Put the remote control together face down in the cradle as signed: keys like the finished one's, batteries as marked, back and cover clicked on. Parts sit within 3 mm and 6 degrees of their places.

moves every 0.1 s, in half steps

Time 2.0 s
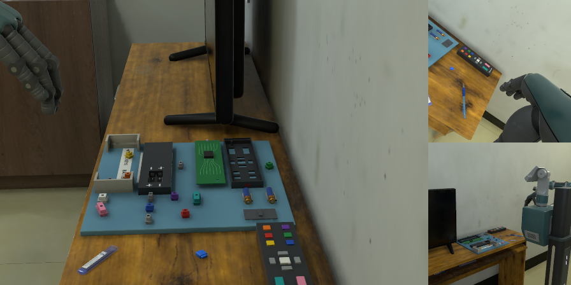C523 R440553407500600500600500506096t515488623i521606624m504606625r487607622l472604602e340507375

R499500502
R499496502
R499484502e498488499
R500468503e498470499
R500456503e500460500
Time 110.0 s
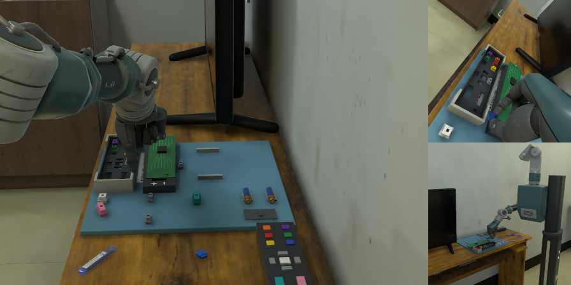C523 R463612496499600505501495600000t515536624i516557625m507544567r490541560l479541555e446542392

R457498597
R457498597503502500500
R458500595
R460502589e526538574
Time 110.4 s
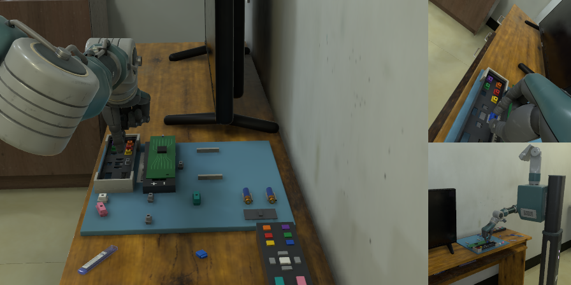C523 R454612516499600506502494600000t515536624i516557625m507544567r490541560l479541555e452551407

R465506578500500500500e520532570
R473508564
R481514541
R489518519
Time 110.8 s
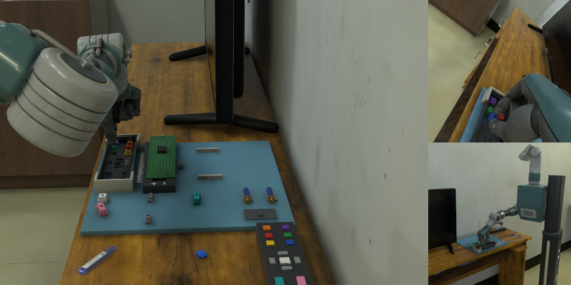C523 R449615527499600506502494600000t515536624i516557625m507544567r490541560l479541555e455558419

R497514505
R497506500
hold
hold
R499506502497502498500
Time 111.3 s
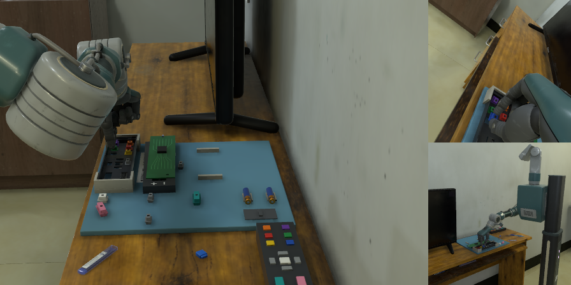C523 R449616528499600506502494600000t515536624i516557625m507544567r490541560l479541555e454559420

R499512502495504494500
R498516503496504495500
R498514503
R499510502
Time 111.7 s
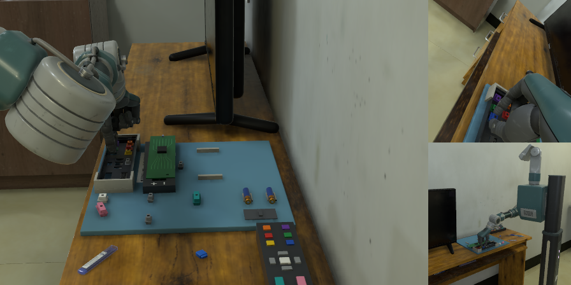C523 R449619528502600504504496600000t515536624i516557625m507544567r490541560l479541555e453561421

hold
hold
hold
R500498500499500502500
R500498500498500503500
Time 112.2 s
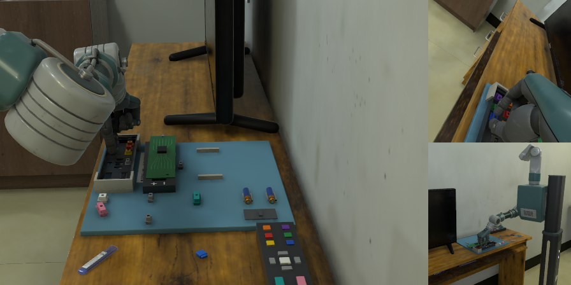C523 R449619528502600503504497600000t515536624i516557625m507544567r490541560l479541555e453561421

R499500502498500503500
R496500502499500504500
R497498500499500504500
R500498500499498504500
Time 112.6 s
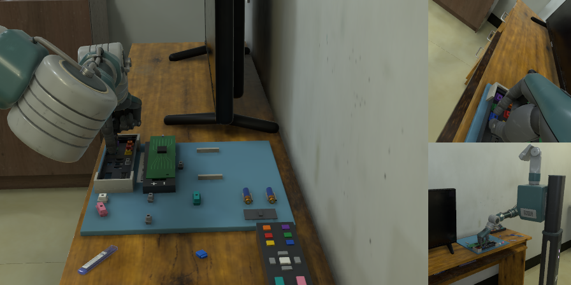C523 R449619528499600502504498600000t515536624i516557625m507544567r490541560l479541555e454560421

R500500500498498506500
R499500502
R499498502499500502500
hold
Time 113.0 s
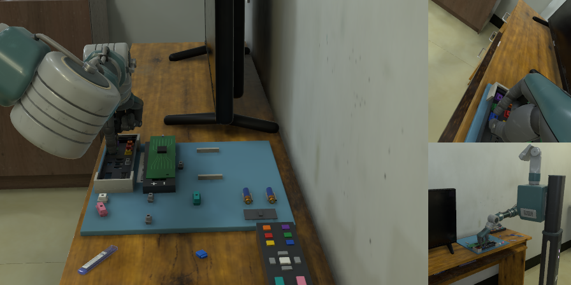C523 R449619528496600502503499600000t515536624i516557625m507544567r490541560l479541555e455559422

hold
hold
Rt500502500i500498500
Rt500501500i500499500
Rt500499500i500501500
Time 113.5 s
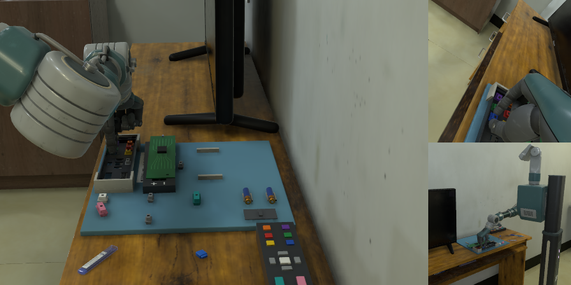C523 R450619528496600501503499600000t515536624i516558625m507544567r490541560l479541555e455559422

Rt500498500i500502500
Rt500497500i500503500
hold
Rt500498500m500500502r500500502l500500502
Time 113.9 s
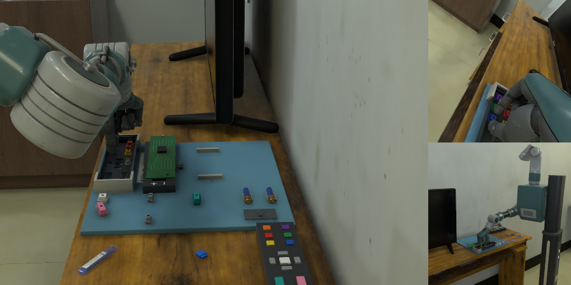C523 R450619528496600501503499600004t515533624i516560625m507544567r490541560l479541555e455559422

Ri499502500r500499503
Rt500499500m500500502r500500502
Rm500500502r500500502l500500501
R497488500m500500502l500499501
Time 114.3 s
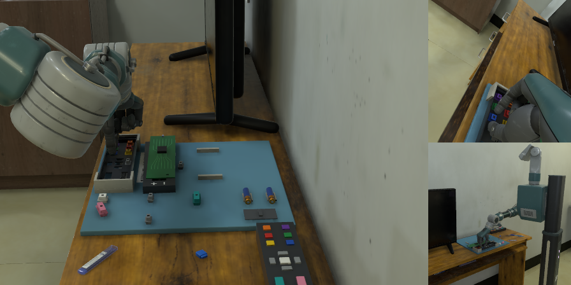C523 R449619528496600501503499600005t515532624i515561625m507544570r490540563l478540557e455559422

R497468500
R497456493500508500500m499500502r500500501
R499458480500520500500r500500501l501500501
R499470463501538498500m500500502r500500501
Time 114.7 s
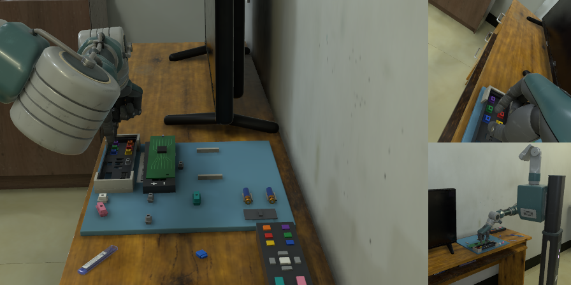C523 R449612526496600502509499600006t515532624i515562625m506544572r490540565l478540558e455557419

R499482448500554497500m500500502r500500501l500500501
R497492437500564497500l500500501
R499496436500568497500r500500501e452524450
R499500436500568497500
